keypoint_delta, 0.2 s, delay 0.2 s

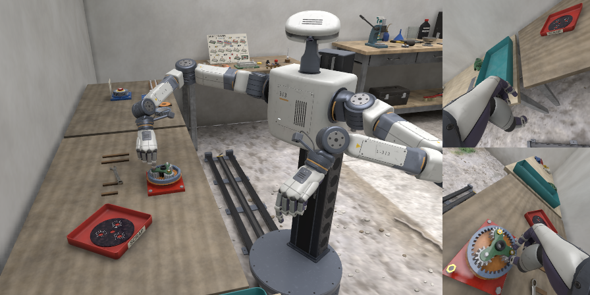R -268 621 1131, 0 100 1, 22 1 -98, 4, tips 15 33 125, 15 61 125, 7 43 71, -10 41 62, -21 40 56. L 179 542 715, 0 100 0, 84 0 54, 32, tips 15 -14 124, 15 -79 126, 6 -43 74, -9 -40 66, -21 -39 60. Base. Camera 705, 0 44 90, 100 1 0

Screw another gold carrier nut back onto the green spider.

R500497499479501486521500510t500498500i500501500m500501502r500500502l500500502 L500500499504501503496501499t500501500i500500500m500500500r500500500l500500500 B500500500
